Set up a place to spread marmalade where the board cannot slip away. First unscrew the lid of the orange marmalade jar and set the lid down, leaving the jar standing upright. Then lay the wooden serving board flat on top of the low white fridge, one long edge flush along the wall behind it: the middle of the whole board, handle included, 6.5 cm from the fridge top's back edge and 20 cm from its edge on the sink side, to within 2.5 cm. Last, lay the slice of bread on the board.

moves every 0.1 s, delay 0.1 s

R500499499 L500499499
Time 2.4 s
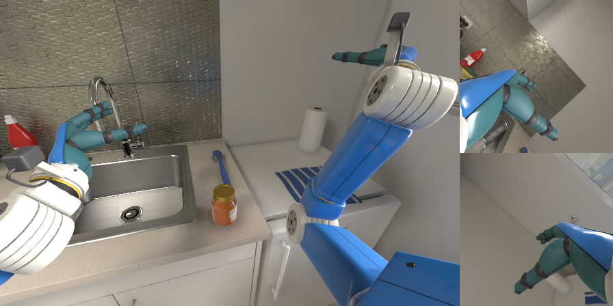C530 R573506366477489597597491522096t515488623i521606624m504606625e549596325 L447532338559483579581516444096t515512623i521394624m504394625e375581251

Re514502498
R500498498e536504496
R501498498e553503493
Re559500489
Re559496486
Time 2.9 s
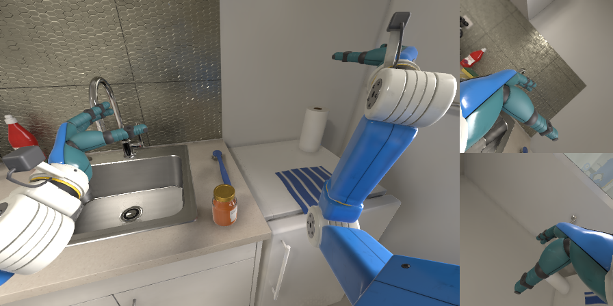C530 R573506366478489597597491521096t515488623i521606624m504606625e561596324 L447533338559483579581516444096t515512623i521394624m504394625e375581251

Re557492484
Re555488482
Re552484480
Re551480477 L500498498
Re548477475
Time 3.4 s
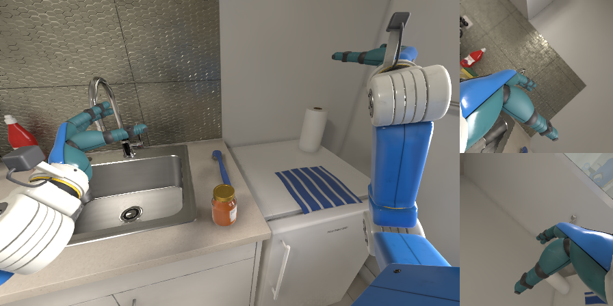C530 R573506366478489597597491521096t515488623i521606624m504606625e588592315 L447532338559483579581516444096t515512623i521394624m504394625e375581251

Re546473473
R500498498e542471472
Re538468471
R499499498t500503501i500497501m500496500e531465472 Lt500497501i500503501m500503500
R492503496496500499500t500509502i500491502m500498500e520469482 L502503499498501501500t500492502i500505501e503506501
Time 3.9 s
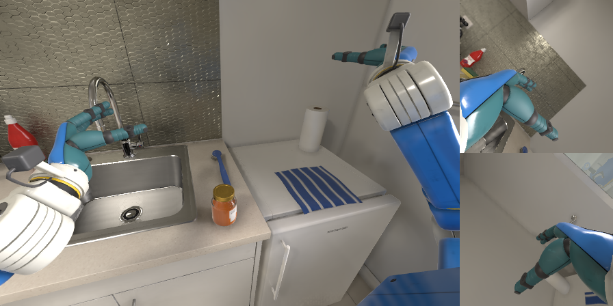C530 R573506366478489597597491521096t515488623i521606624m504606625e610578302 L447532338559483579581516444096t515512623i521394624m504394625e374581251

R483510494490500497500t500517504i500489503m500494501e508472496 L507510498496502502500t500498501i500502501m500502500e507512503
R471518492483500496500t500506500i500495500m500495500e498468507 L512518499492503503500t500489503i500509502m500505501e510518506
R462525491477500495500t500502499i500498499e493460514 L516524499490505504500t500501500i500501500m500502500e510518505
R463524490478500494500t500497498m500496499e493455511 L515522499490505504500i500499500
R468520490481499494500t500500499i500499499m500495500e493454505 L513519498491504504500i500496499
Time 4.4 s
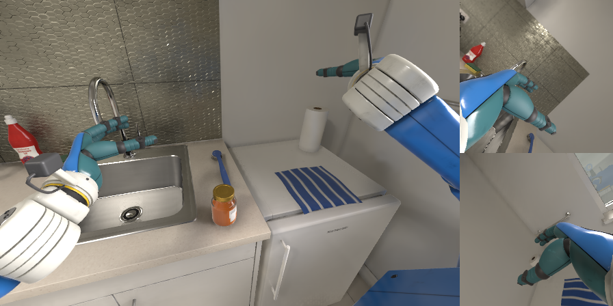C530 R561516364478514597597491524083t515499625i521596626m504599625e614561300 L453541338563495577577514438089t515504625i521402626m504399626e377587252

R473517491484499496500t500511501i500493501e496450496 L512515498492504504500
R477515493485499497500t501529500i499482501m500490500e495450493 L511513498493503503500
R481514494487500497500t500499500i500501500m500499500e494456493 L510512498495503503500
R483512495488500497500i500506499e492464496 L509511498495503502500
R483512496489499498500e490469498 L508510498495503502500
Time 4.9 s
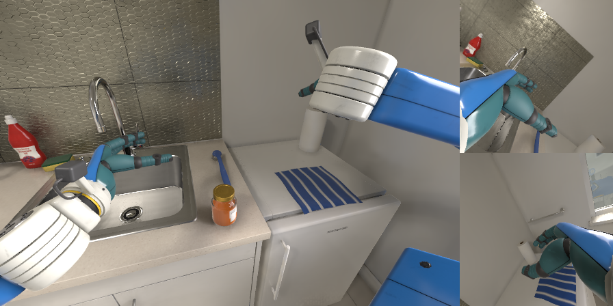C530 R549525360480539590596491525063t515512626i521587626m504592625e611538299 L459549338567507574573510432094t515507624i521399625m504398625e378586254

R483511496489499498500e489472500 L507510498495502502500
R482512495488499497500e486472502 L508511497495502502500
R479514494487500497500e482471505 L510512497494503503500
R476515494486500497500e478471507 L511513497494503503500
R474517494485500496500e475473510 L511515498493503503500
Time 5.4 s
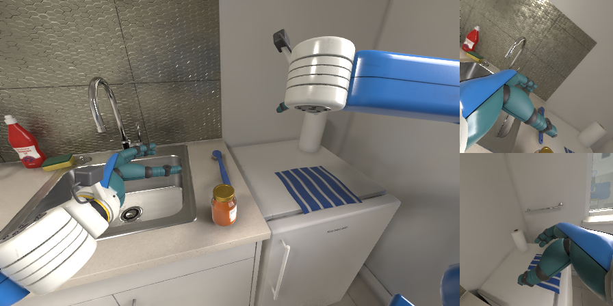C530 R540533358482557580596493527079t515500625i521594625m504594625e605523300 L464556337570517569569506428094t515508624i521399625m504398625e379585256

R469522493481500495500e468474515 L512520497491504504500
R463527492477500494500e460476520 L514525496490505505500
R458530491474500494500e453477522 L514529494492504503500
R456531491474499494500e449477518 L514531494495502502500
R457532492474499494500e447476513 L512532493
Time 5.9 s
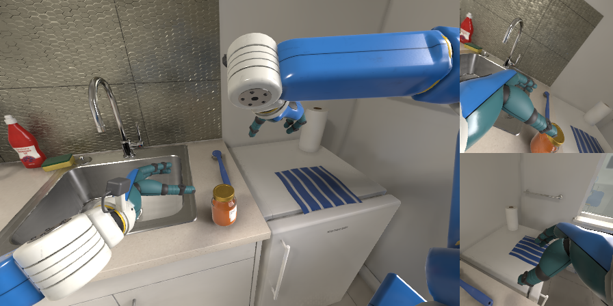C530 R523548354488584553596495529080t515500625i521594625m504594625e587510308 L470569335573530562565500424094t515508624i521399625m504398625e380585258

R458532492474500494500e444477508 L510533492
R458532492474500494500e440481506 L509533492
R458532492475500494500e438486505 L508533493
R464527493479500495500e447493504 L506528495
R473521494483500497500e458498503 L505522495
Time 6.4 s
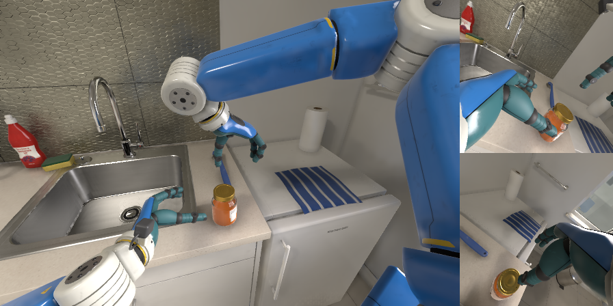C530 R503565350498599512595498530080t515500625i521594625m504594625e559500312 L476586332573531561565500424094t515508624i521399625m504398625e384596255

R485511496490499499500e476500502 L504512497
R496503498
hold
hold
hold
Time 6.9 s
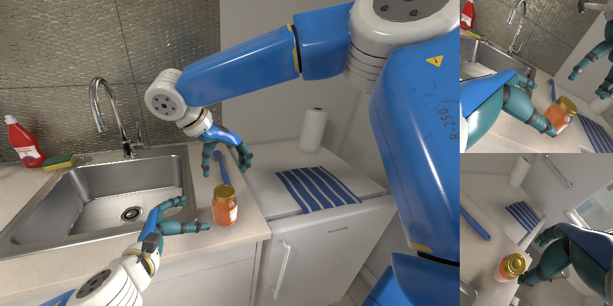C530 R497570348500600500595500531080t515500625i521594625m504594625e548499313 L477590331573531561564500424094t515508624i521399625m504398625e386601252

hold
hold
R501497499 L500497498
hold
hold
hold
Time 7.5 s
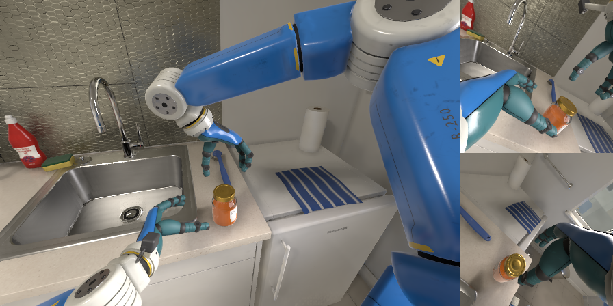C530 R497569348500600500595500531080t515500625i521594625m504594625e548499313 L476590331573531561564500424094t515508624i521399625m504398625e385600252

R500504499 L505503504
R500510498t500504500i500497500m500498500e493499499 L511508509t500496501i500503501m500502500
R499518498t500499500i500499500m500499500e488498498 L518514514t500499500i500501500m500501500
R498521499t500506501i500496501m500498500e488501501 L521517517t500494501i500504501m500502500
R498523499t500499500i500501500m500501500 L523518519t500488502i500508501m500504500
R500522499m500501500 L522517519t500502499i500499499m500501500
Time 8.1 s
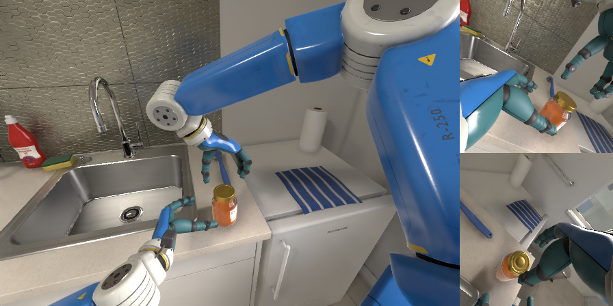C530 R496576348500600500595500531077t515501625i521593625m504593625e545499313 L482595336573531561564500424089t515505625i521401626m504400625e391604256

R500518499500500500500 L520513517t500505499m500499500
R500514499 L518510514i500494499
R500512498 L517507512e515503512
R501511498 L516506512e514502512
R501510499 L514505510e512501510
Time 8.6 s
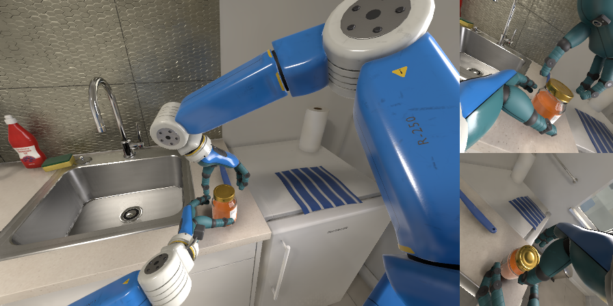C530 R496585348500600500595500531078t515500625i521594625m504594625e543502316 L492602345573531561564500423092t515506625i521399625m504400625e401609262

R500507499m500499500 L511504508
R500503499 L506501504
hold
hold
hold
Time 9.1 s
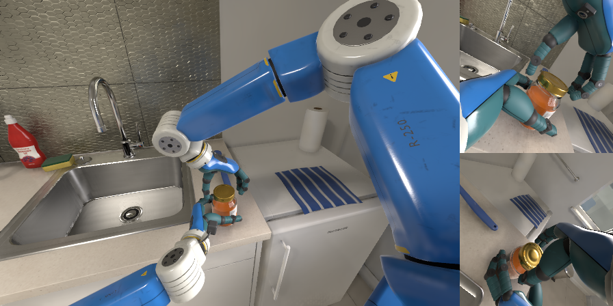C530 R496589348500600500595500531078t515500625i521594625m504593625e542504317 L497604348573531561564500424092t515507625i521400626m504400625e406610265

hold
Rt500504500i500495500m500495500 Lt500496500i500505500m500505500
hold
Ri500495500m500495500 Lt500496500m500505500
Rt500504500i500495500m500495500 Lt500497500i500503500m500505500
Rt500504500i500495500m500495500 Lt500496500i500504500m500505500
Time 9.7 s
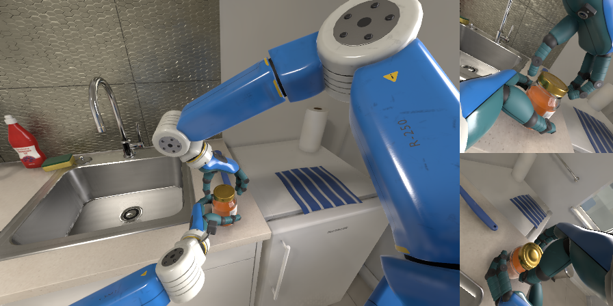C530 R496589348500600500595500531069t515504625i521588625m504588625e542504317 L497604348573531561564500424082t515502625i521405626m504405625e406610265

Ri500495500m500495500 Lm500505500
Rt500504500i500495500m500495500 L500499499t500497500i500504500m500505500
Rt500504500i500499500m500495500 Lt500497500i500504500m500505500
Ri500501500m500495500 Lt500497500m499500500
Rt500504500i500501500m500500499 Lt500497500i500504500m500499500
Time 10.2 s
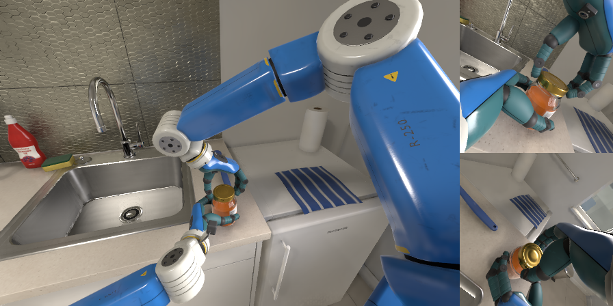C530 R496589348500600500595500531058t515509625i521584625m504581625e542503317 L496604348573531561565500424071t515497625i521411626m504411625e406610265

Rt500504500m500501500 Lt500497500i500504500m500499500
Rt501517498i500488499m500493498 Lt500497500i500499500
Rt502534492i500475496m500485497 Lt500497500
Rt504548484i499466492m501479495 Lt500497500
Rm501481495 Lt500497500
Rt504549482i499465491m501479494 Lt500494500i500504500m500503500
Lt501474497i500517499m500510499
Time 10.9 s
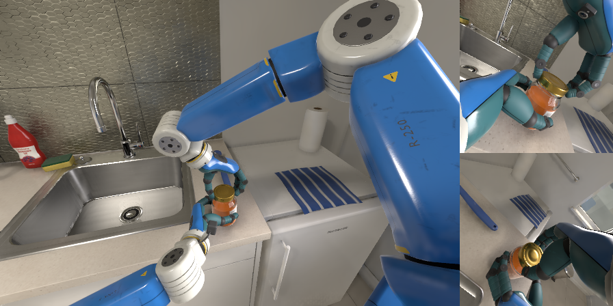C530 R496589348500600500595500531052t515514625i521582625m504580625e542504317 L496604348573531561564500424067t515493625i521411626m504410625e406610265

Lt503457489i499530496m500517497
R500498499500497500500 Lt504452486i499533495m500518497
R500498499500480500500 Lt504450484i499535493m500521496
R500498499500461499500e521493495 Lm501522496
R501499499500449500500
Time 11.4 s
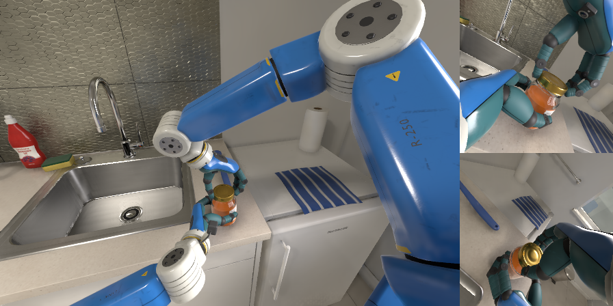C530 R496589348500600500592500539052t518513625i522581625m503579625e544503316 L497604348572531561565500424061t516489625i521413625m504412625e406610265

R501499499500446500500t495550481m502483495e539495493
R500499499500445500500t487549482
R499498498500444500500t482548482
R499498498500443501500t479548482e557512493 Lt499451483m501520497
R500499498500444501500t481548482
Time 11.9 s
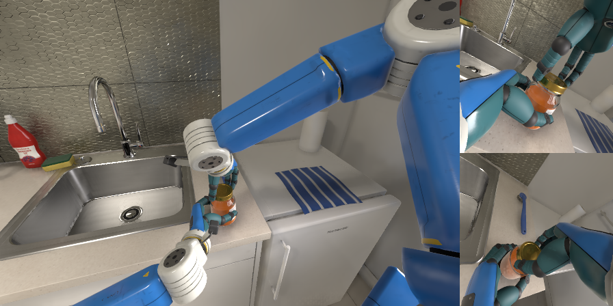C530 R496588348501600500528500596048t532515624i520581625m502576624e563502313 L496604348571531563567500425061t518489625i520414625m504412625e407610265

R501498498500445501500i499467491m502479494
R502499499499447500500t501548482i498468491e546520490
R502499500499452500500
R502499500499457500500t509547483m501475493
R501499500499461500500
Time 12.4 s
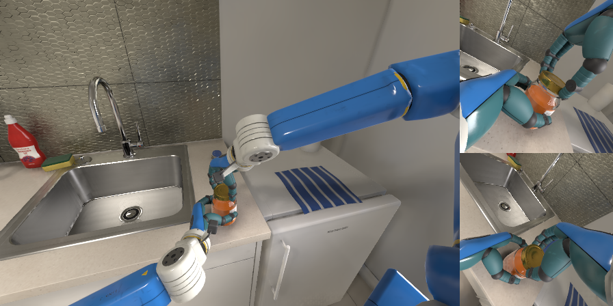C530 R495588348500600500441500580051t507515623i524579625m505582626e586510308 L497604348573531561565500424061t515489624i521414625m504412625e406610265

R501499500499462500500e515525506
R501499501499462500500t510548483e513534512
R501499501499460499500e508541518
R501499501499456499500e500542522
R500499500498452499500t508549482
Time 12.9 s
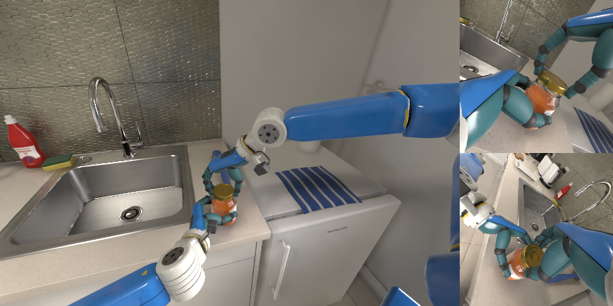C530 R496588348500600501403500525051t511514624i524579625m505582626e594523312 L496604348573531561565499424061t515489624i521413625m504412625e405610265

R500499499498449500500
R499499499498448500500t508549482i496469491
R499499499499447499500
R499499499499446499500e456513525
R499498499499446499500t506549482m500478494
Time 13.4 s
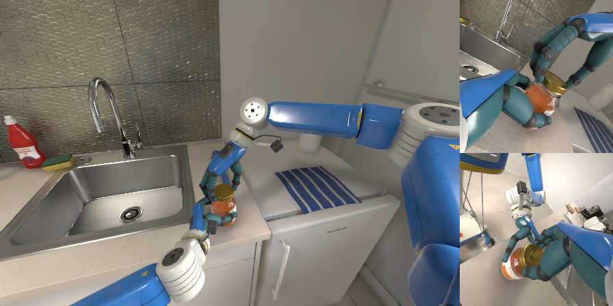C530 R496588348500600501418500443051t515513624i523580625m505581625e584537323 L496604348573531561565500424061t515488624i521414625m504412625e405610265

R499498498499446499500
R499499498499447498500e451503515
R499499498499447498500
R499498498500447498500e456495507
R499499497500446499500e460484502
